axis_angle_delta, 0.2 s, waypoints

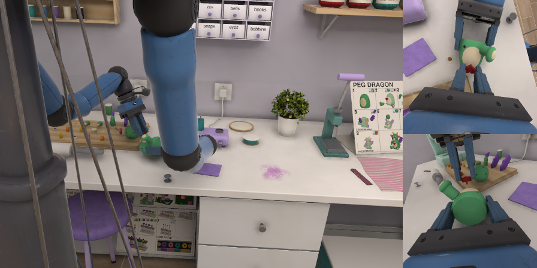R 532 -4 45, 24 93 -27, 97 -25 0, 72. L 548 58 88, -12 -44 -89, -97 25 0, 23. Base. Camera -530 -437 626, 88 21 -42, 25 -97 4

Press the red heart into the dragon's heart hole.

right position: 0.0 0.0 0.0; gripper: 6.2
left position: -0.1 -0.3 -0.5; rotation: 0.59 0.81 0.00 0.7; gripper: 0.0
base: 0.0 0.0 0.0
